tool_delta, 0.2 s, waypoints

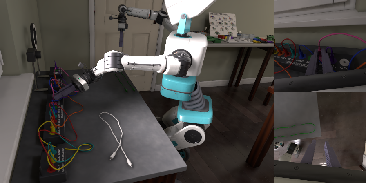R -87 448 1585, 0 100 1, -5 -1 100, 30. L -375 568 925, -73 35 -58, -62 1 78, 11. Base. Camera 1370, 4 47 88, 100 -9 0

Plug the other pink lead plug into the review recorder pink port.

R500500500 L493500503500500500490 B500500500
